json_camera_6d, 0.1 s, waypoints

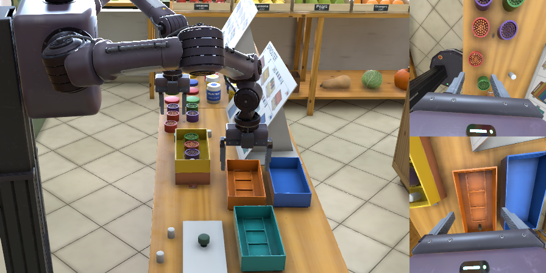R 111 81 1516, -1 89 45, 100 1 0, 110. L -106 -87 1826, -2 89 45, 100 0 4, 60. Base. Camera 840, 2 -89 -45
{"right": {"position": [0.111, 0.081, 1.516], "rotation": [0.002, -0.452, 0.892, 1.000, 0.010, 0.003], "gripper": 0.110}, "left": {"position": [-0.106, -0.087, 1.826], "rotation": [-0.040, -0.449, 0.893, 0.999, -0.004, 0.043], "gripper": 0.060}, "base": [0.000, 0.000, 0.000]}

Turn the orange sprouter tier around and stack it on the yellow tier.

{"right": {"position": [0.111, 0.081, 1.517], "rotation": [0.002, -0.453, 0.891, 1.000, 0.011, 0.003], "gripper": 0.110}, "left": {"position": [-0.121, -0.096, 1.885], "rotation": [-0.048, -0.452, 0.891, 0.999, -0.009, 0.049], "gripper": 0.060}, "base": [0.000, 0.001, 0.000]}
